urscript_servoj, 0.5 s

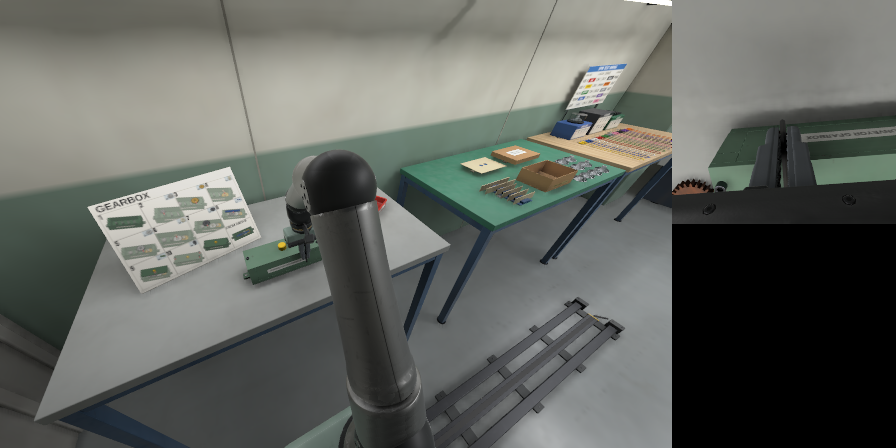R joints 3 28 -2 100 1 51 -6, 557 -44 75, 0 0 -100, 0 100 0, 5. Torso joints 487. Base. Camera 10 112 651, 70 -35 -62, -45 -90 0
servoj([0.0578, 0.4959, -0.0375, 1.7494, 0.0255, 0.8974, -0.1046])
rq_move(243)
set_torso([0.487])
set_base([0.000, 0.000, 0.0000])

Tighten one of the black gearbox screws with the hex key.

servoj([0.0564, 0.4734, -0.0380, 1.7347, 0.0243, 0.9342, -0.1026])
rq_move(255)
